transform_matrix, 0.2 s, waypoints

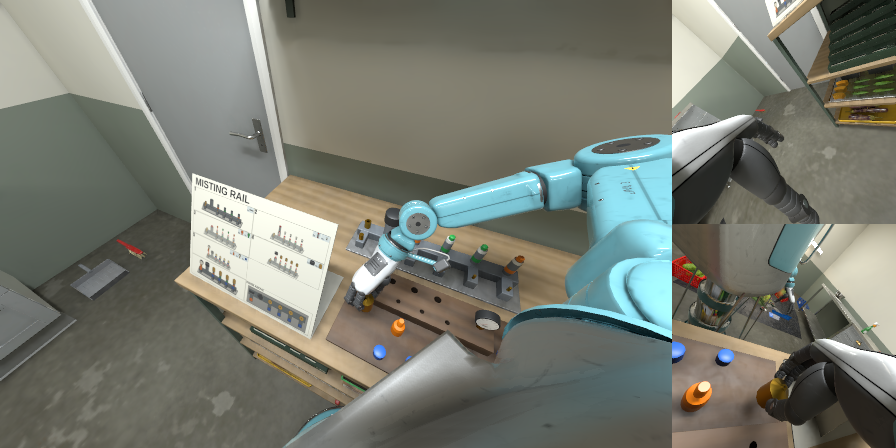R 291 -224 941, 1 0 -100, -1 100 0, 27, tips 16 26 124, 24 68 125, 7 68 126. L 150 400 754, 0 0 -100, -100 0 0, 96, tips 15 12 123, 21 -106 124, 4 -106 125. Base. Head -30 46. Camera 115 -40 1438, 61 -35 -71, -50 -87 0
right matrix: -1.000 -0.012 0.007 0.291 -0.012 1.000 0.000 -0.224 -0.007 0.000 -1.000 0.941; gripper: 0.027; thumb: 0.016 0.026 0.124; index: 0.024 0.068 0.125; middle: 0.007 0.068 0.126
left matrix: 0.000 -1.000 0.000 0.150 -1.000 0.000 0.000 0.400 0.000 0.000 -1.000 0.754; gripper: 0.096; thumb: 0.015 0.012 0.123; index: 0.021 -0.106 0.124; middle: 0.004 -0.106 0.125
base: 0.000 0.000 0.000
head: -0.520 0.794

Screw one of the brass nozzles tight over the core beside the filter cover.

right matrix: -0.994 0.110 -0.001 0.307 0.110 0.994 0.004 -0.269 0.001 0.004 -1.000 0.969; gripper: 0.012; thumb: 0.017 0.040 0.120; index: 0.023 0.061 0.123; middle: 0.006 0.060 0.123
